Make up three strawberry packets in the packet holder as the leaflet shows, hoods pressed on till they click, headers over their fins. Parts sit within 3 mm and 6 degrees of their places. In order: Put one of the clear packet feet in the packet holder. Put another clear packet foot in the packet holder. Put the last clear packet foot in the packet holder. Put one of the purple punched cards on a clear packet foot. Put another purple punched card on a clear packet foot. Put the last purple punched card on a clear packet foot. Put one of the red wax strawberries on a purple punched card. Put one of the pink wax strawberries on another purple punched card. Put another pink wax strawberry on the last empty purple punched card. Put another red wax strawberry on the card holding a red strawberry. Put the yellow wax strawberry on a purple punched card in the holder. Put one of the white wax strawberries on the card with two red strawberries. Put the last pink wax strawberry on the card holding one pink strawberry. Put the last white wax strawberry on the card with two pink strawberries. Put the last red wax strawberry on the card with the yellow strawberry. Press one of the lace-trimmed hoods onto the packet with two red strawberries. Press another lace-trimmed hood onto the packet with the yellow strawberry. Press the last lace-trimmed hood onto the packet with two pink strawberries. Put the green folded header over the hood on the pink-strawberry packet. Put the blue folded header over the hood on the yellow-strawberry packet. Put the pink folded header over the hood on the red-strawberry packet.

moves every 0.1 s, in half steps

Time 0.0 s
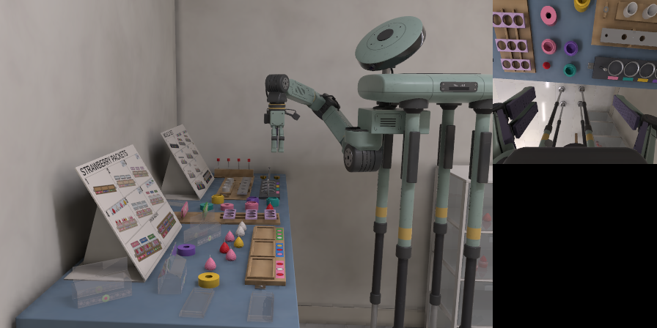C509 R528556687500600500501500600120e585519753

R500500500500500500460
R492502500500500500460
R480506500500500500460
R457514498500502500460
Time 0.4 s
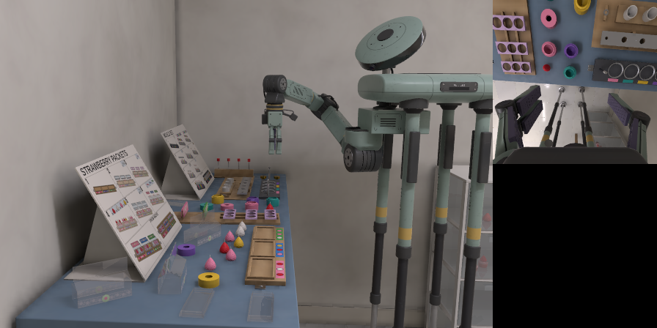C509 R525557687500600500501500600103e584519752

R432524497500506500460
R414528497500508500467e445498478
R402532497500512500500e440498473
R400532498500514502500e431512473
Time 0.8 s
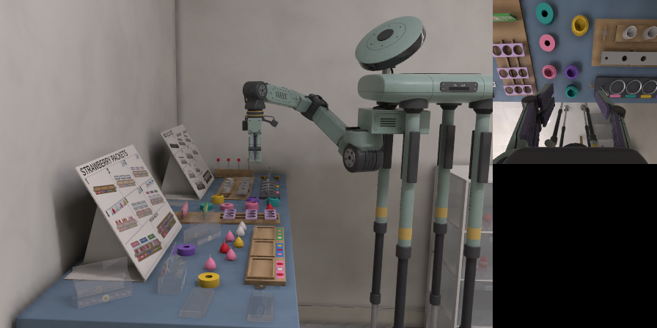C509 R506563686501600500508500600067e572519748

R400532498500514502500e422540479
R400532498500514502500e424540474
R397534496500516502500e430528467
R402534497501516504500e439516461
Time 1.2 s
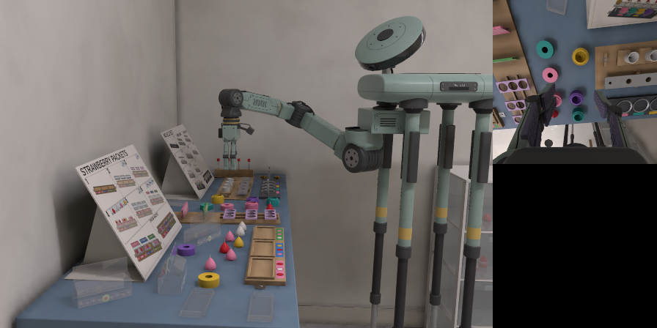C509 R487569685501600500518500598066e555526741

R400534498501514504500e440518457
R402532497500514502500e440522453
R402532497500514502500e438522447
R400534498501514504500e440524443
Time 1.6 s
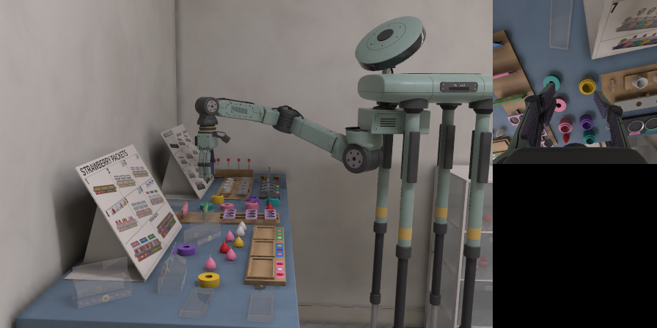C509 R463577685501600500530500596066e541531730

R400532498501514504500e440526434
R404534497500514502500e442524426
R407538496500512502500e449522418
R422536497501510504500
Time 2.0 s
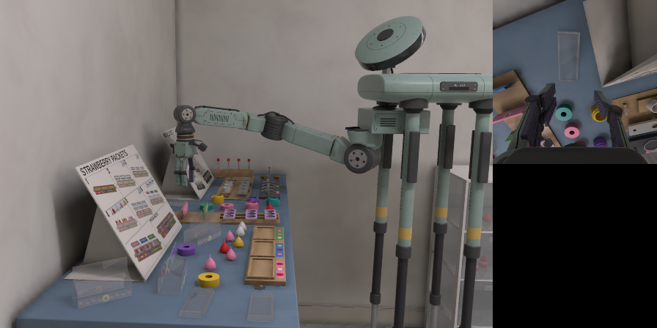C509 R442585684502600500539500592066e528536713

R438534498
R459528500
R480522500
R492514500500502502500
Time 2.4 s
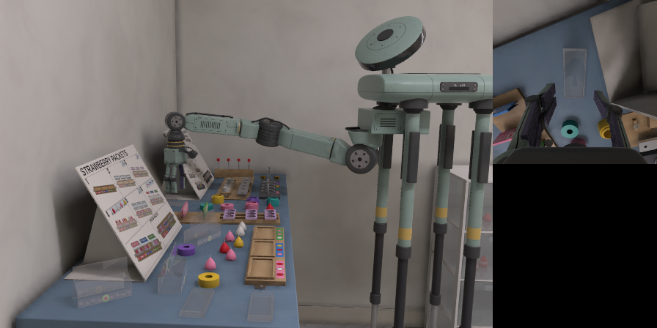C509 R435591684501600500540500592066e523541702

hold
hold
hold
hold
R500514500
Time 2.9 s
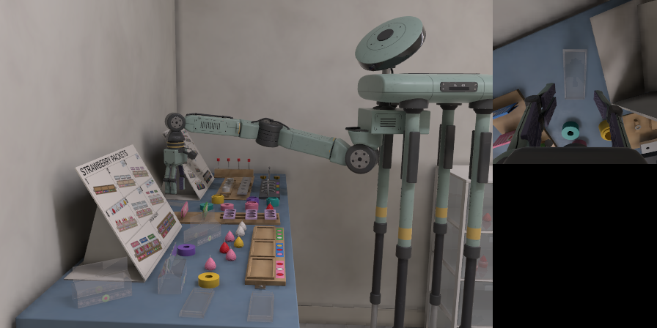C509 R435591684500600500541500591066e522542703

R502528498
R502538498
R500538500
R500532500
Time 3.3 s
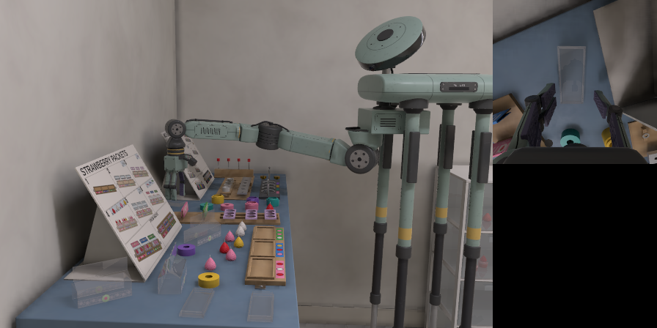C509 R435598683500600500541500591066e522545705

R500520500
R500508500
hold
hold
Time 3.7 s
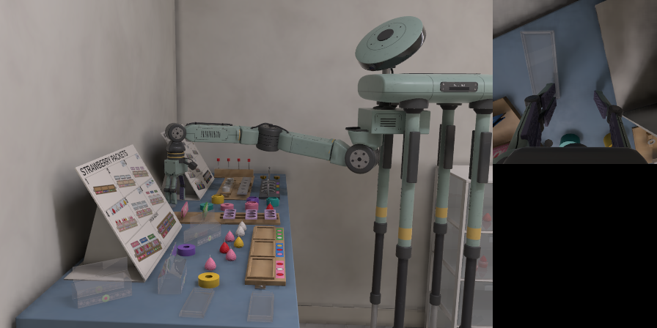C509 R435601683500600500541500591066e523547706

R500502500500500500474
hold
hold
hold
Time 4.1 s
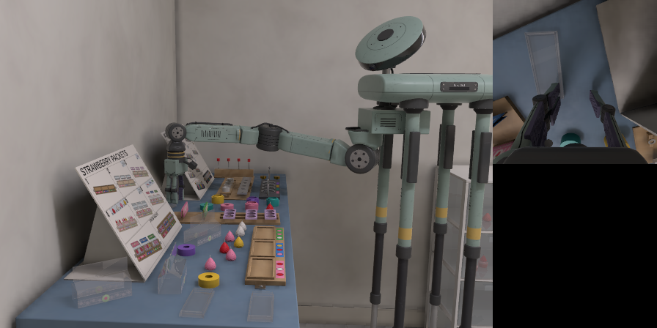C509 R435600683500600499541501591047e523547706

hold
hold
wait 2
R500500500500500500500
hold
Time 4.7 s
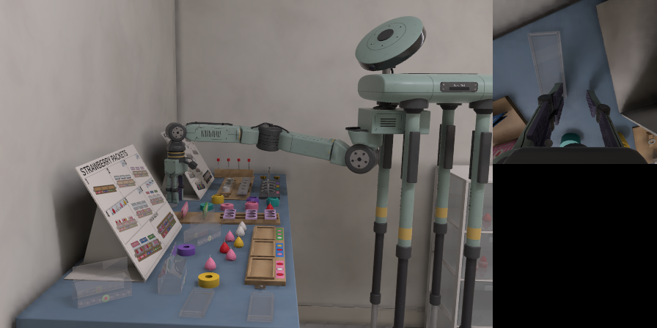C509 R435600683500600499541501591040e523546706

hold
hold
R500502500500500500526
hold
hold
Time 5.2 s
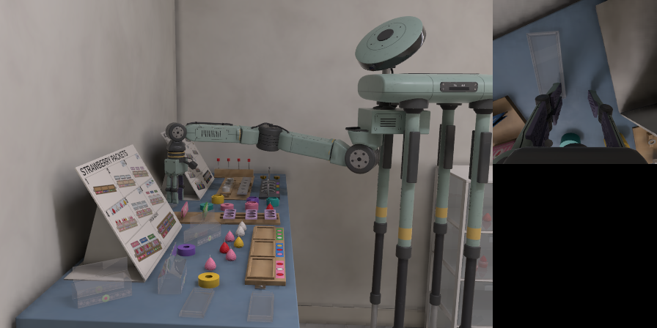C509 R435600683500600499541501591050e523547706

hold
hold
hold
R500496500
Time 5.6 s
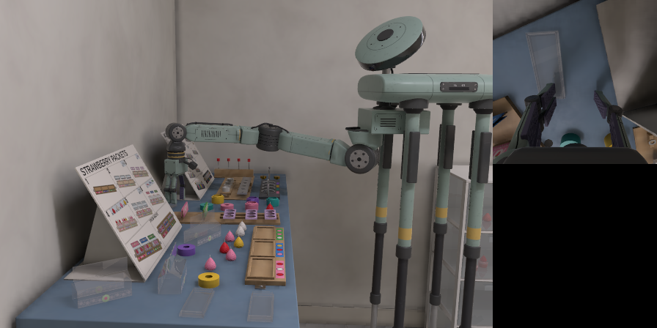C509 R435600683500600499541501591066e523547706

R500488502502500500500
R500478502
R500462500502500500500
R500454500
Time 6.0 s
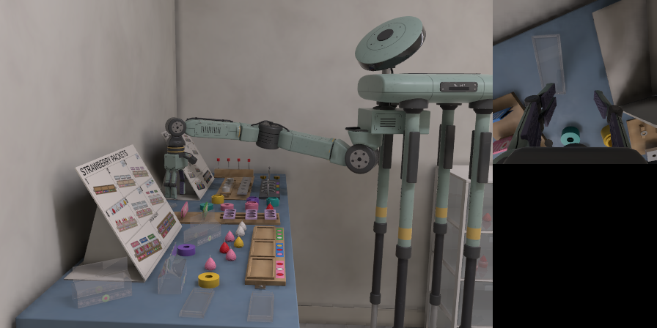C509 R435594683500600500541500591066e523544705

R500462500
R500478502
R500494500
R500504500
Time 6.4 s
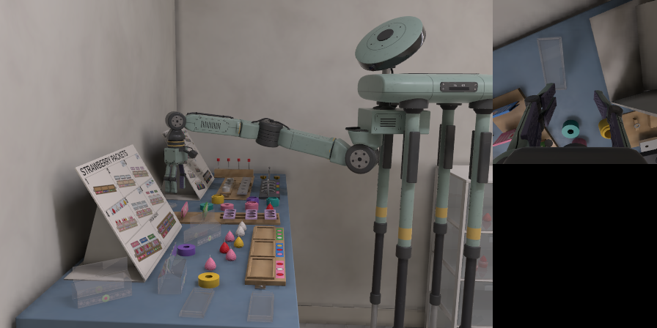C509 R435590683500600500541500591066e523542703

hold
hold
hold
R500494500
R500490500
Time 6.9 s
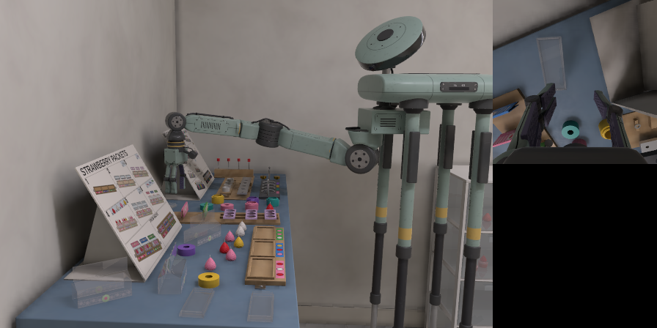C509 R435590684500600500541500591066e523542703

R500488500
R500492498
R500496498
hold
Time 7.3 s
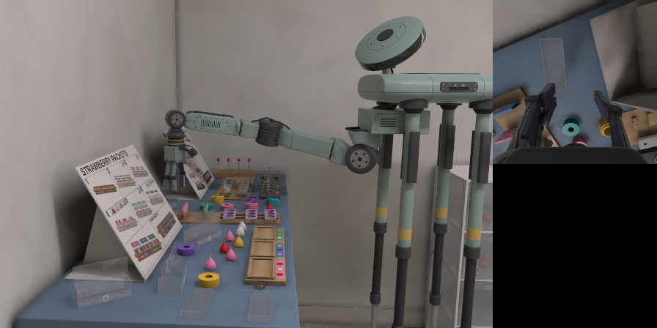C509 R435588683500600500541500591066e522541702

hold
hold
B502504499
B505512497
B508520494
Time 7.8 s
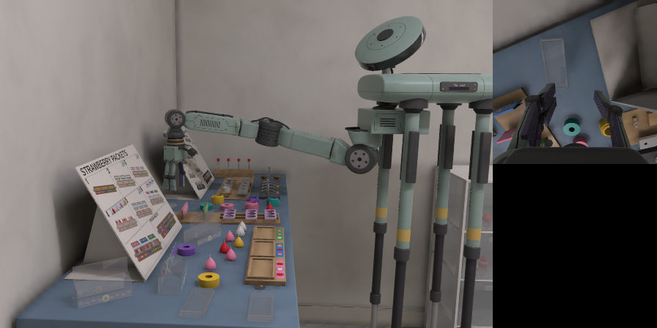C509 R434588683500600500541500591066e522541701

B510527493
R500500500 B512532492
B514536490
B515537489
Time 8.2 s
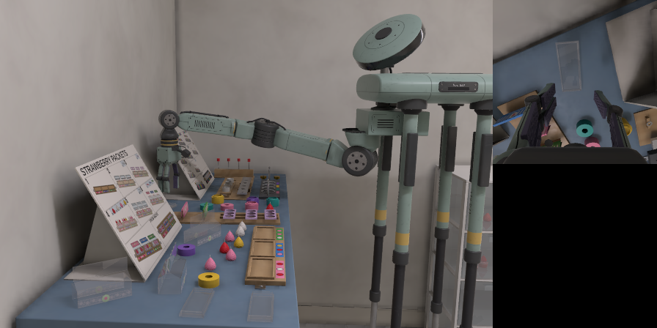C509 R429588675500600500544500590066e517541691

B515537490
B513534491
B512530492
B509524493
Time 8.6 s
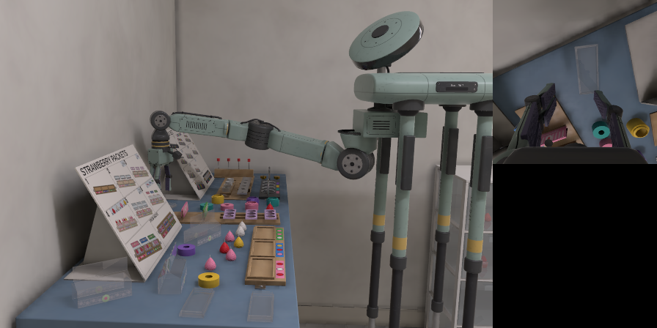C509 R423588666500600500546500589066e512541680

B507517495
B504509497
hold
hold
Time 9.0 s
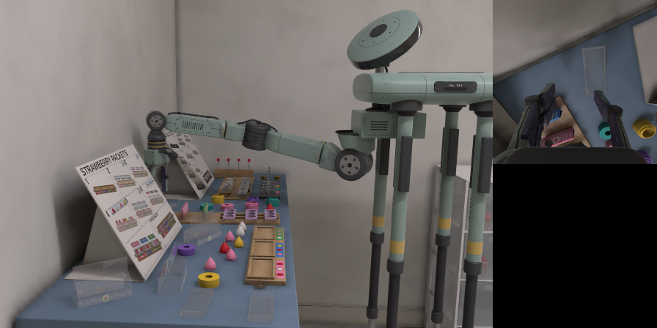C509 R421588664500600500547500588066e510541677

hold
hold
hold
hold
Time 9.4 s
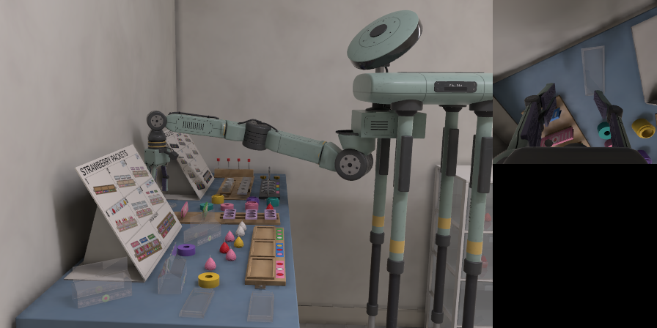C509 R421588664500600500547500588066e510541677

R499502515500496500500
R498506531500492500500
R500510549500488500500
R499510555500484500500
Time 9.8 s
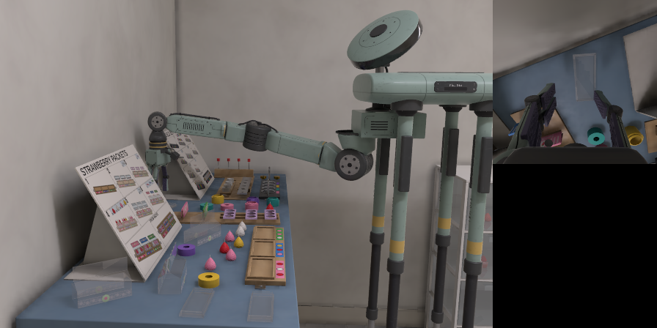C509 R421590672500600500541500591066e510542678

R499506545500486500500
R499504527500492500500
R500502512
hold
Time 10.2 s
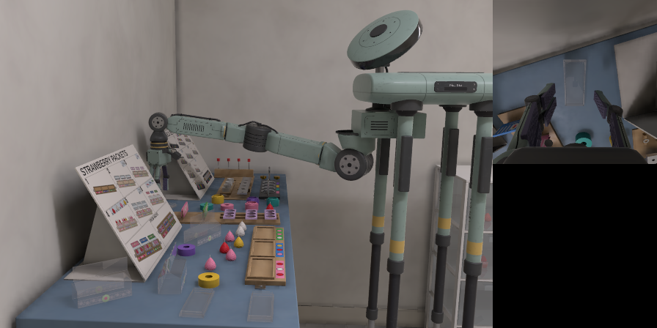C509 R421590677500600500536500593066e510544679

hold
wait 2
R498516498
R498530498
R500542498
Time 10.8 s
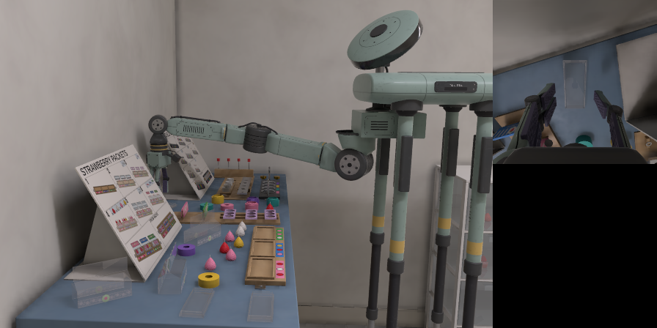C509 R421594677500600500536500593066e510545680

R500542500
R500532500
R500520500
R500510500
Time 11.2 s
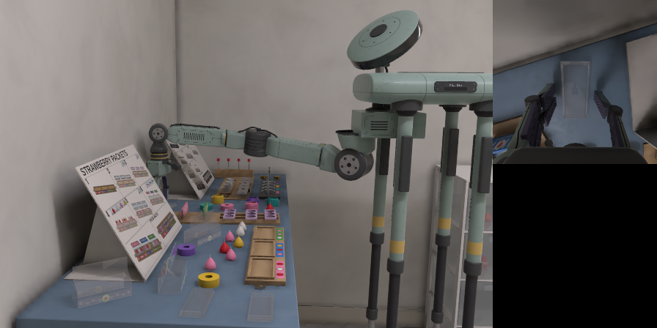C509 R421600677500600500536500593066e510549682

hold
R500500500
R500500500500498500474
Re502492500
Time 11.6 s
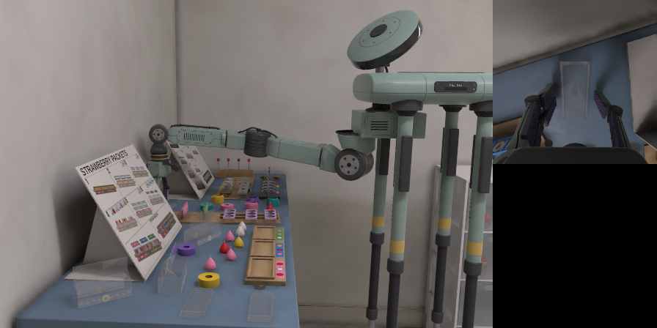C509 R421601677500600500535500594066e511549682

R500500500
hold
hold
hold
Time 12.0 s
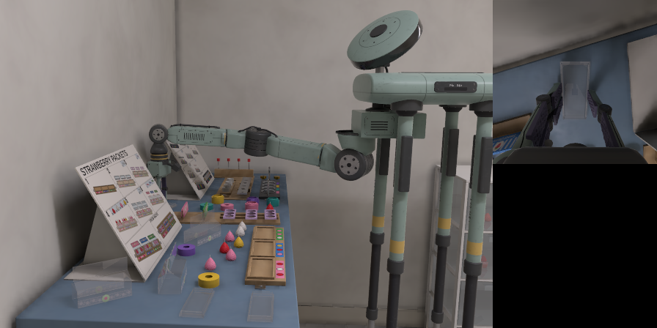C509 R421601677500600500535500594044e511548682

hold
hold
R500486500500500500496
R504468499
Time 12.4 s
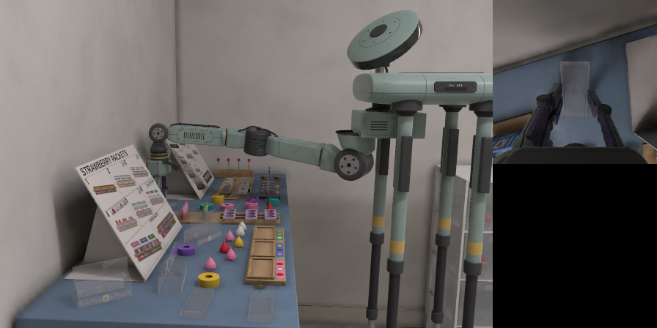C509 R421600677500600500535500594043e511548682

R519448494500496500500
R537438491500488500500
R562446484500478500500
R583464475498470498500e559470580
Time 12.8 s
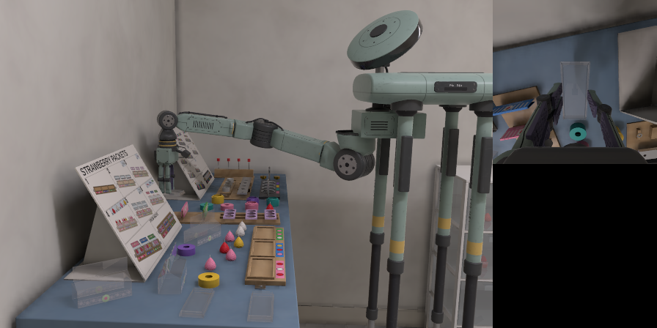C509 R431588674499600501523499597043e517541691

R586482471498466498500e557478570
R579494466498464498500e547488554
R571498457499464496500
R567498448499462496500
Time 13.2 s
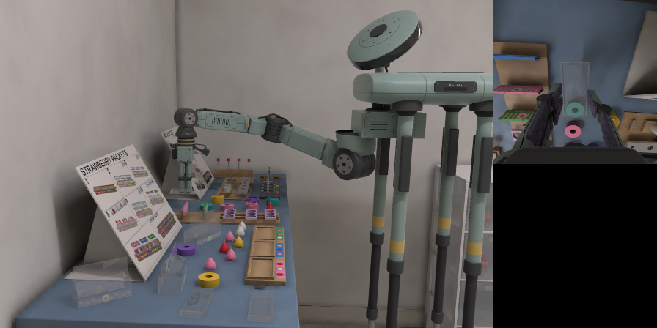C509 R448586666499600501497499600043e528538704

R562498441498462498500
R559500437498462498500e515498513
R557500436500464498500e507494505
R556500434500462498500e500498500
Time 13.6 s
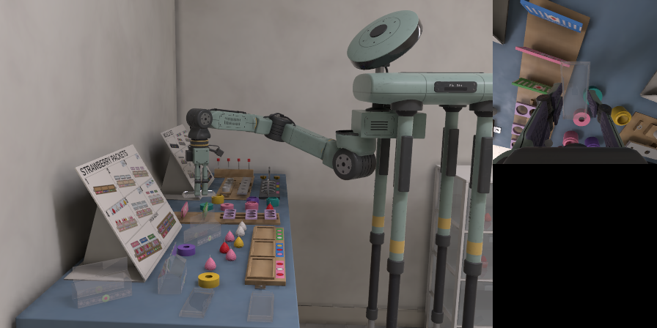C509 R459586654499600500472499596043e532537707

R554500434500462498500e498500498
R552500435500464498500e495500495
R552498433500462498500e490500490
R552498433498464498500e487502488
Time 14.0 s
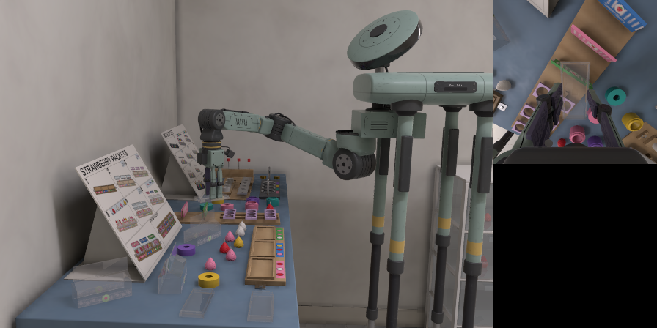C509 R472585638499600501443499582043e531537707

R554498432498464498500e487498486
R552500435500462498500
R552498435500462500500
R554498432500464500500
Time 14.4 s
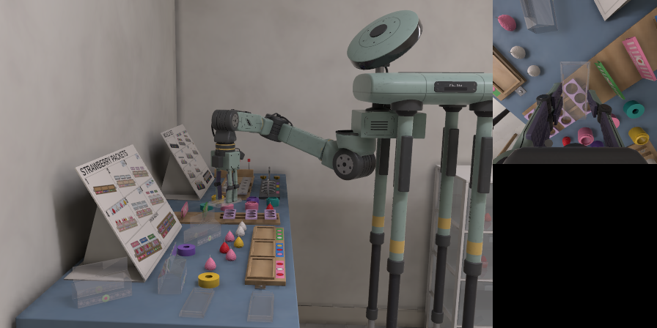C509 R484585623499600500423499563043e527537703

R552498435500464498500
R552498435500462498500e476496470
R552500433500462498500
R550498433498464500500
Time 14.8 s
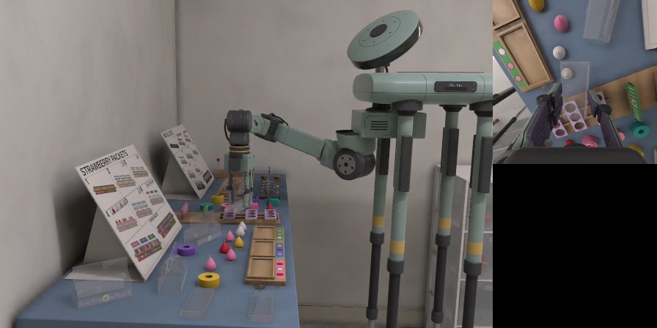C509 R496585609500600501408500539043e521536696

R550500435498464500500
R552502433500464498500
R553510428500468498500e468496443
R555518428500472500500e470496441
